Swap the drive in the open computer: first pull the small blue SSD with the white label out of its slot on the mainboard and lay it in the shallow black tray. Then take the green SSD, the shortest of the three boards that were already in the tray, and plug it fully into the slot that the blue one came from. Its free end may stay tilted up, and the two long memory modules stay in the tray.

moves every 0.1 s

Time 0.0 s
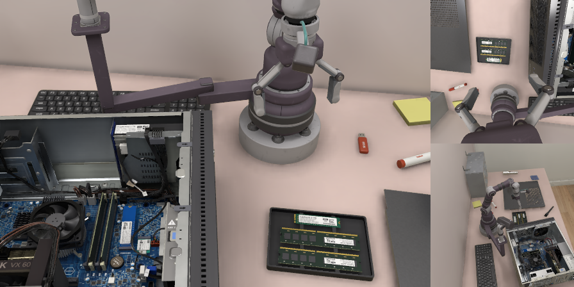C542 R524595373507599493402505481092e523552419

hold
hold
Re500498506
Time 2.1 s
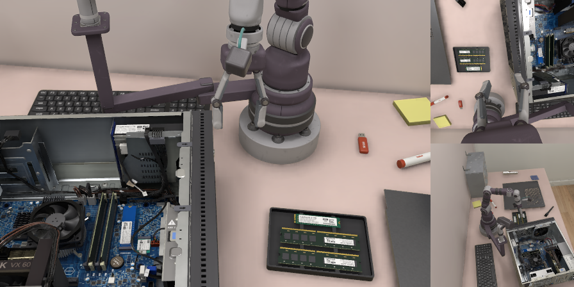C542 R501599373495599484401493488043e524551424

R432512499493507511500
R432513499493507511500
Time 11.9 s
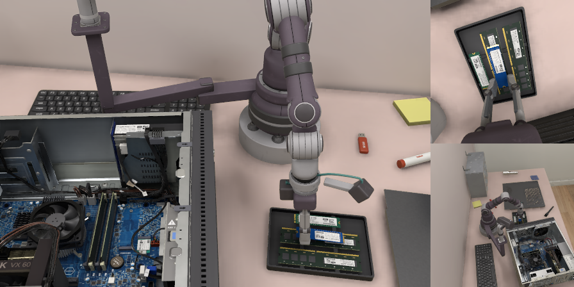C542 R532653365512599498487499401021e521569396

R499506501500500499510
R500504500500500499506
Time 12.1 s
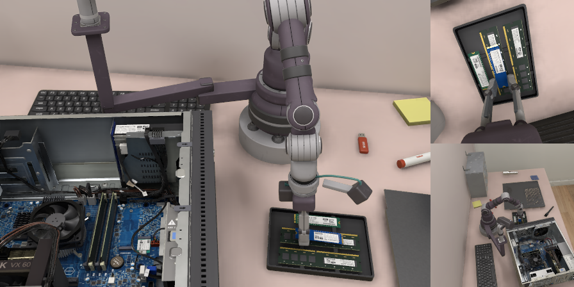C542 R532654366512599498487500401021e521569396

R500502500
R500501500500500500500
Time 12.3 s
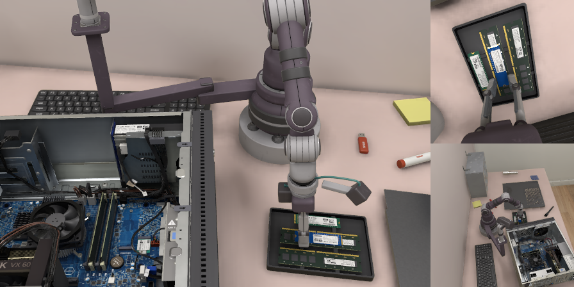C542 R532654366513599498487500401027e520569395

hold
hold
R500499500
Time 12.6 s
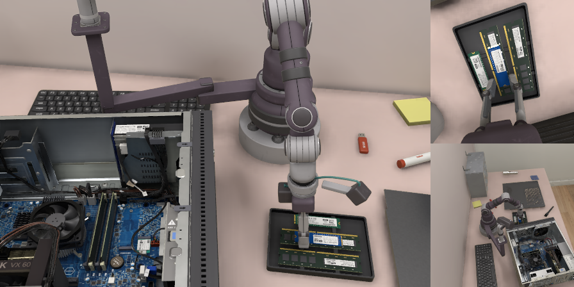C542 R532654366513599498487500401027e520569395

R500497500
R501494501499497501500
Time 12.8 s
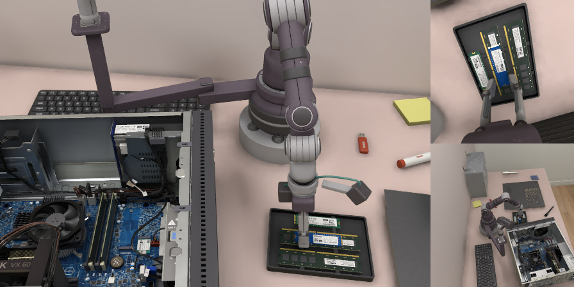C542 R532654366513599498487500401027e520569395

R501492502499492502540
R503492503497484504540
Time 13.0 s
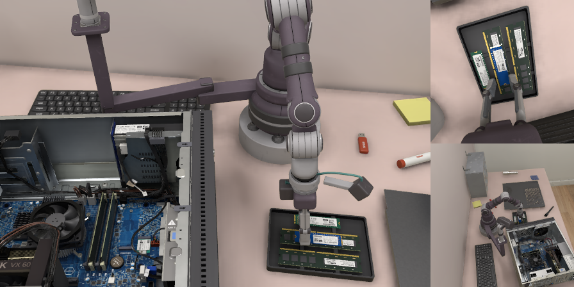C542 R532652366511599498492499400027e521568396

R504494504495475506540
R506497506493465509540
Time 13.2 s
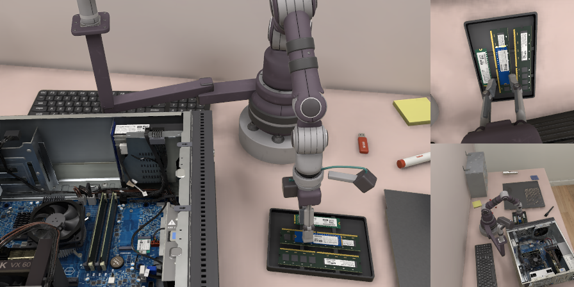C542 R533651367508600496506496400027e522567397

R507499507492457511540
R508501508491452512540
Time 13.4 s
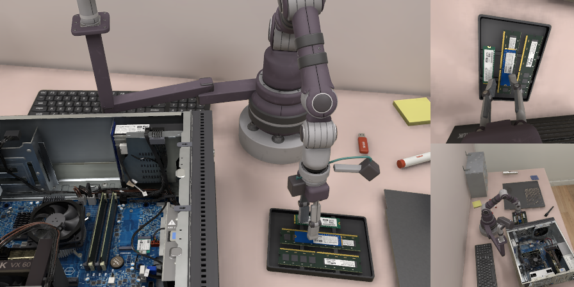C542 R534651368503600493531492405029e525565398

R508501508490450513540
R509502509490449513540
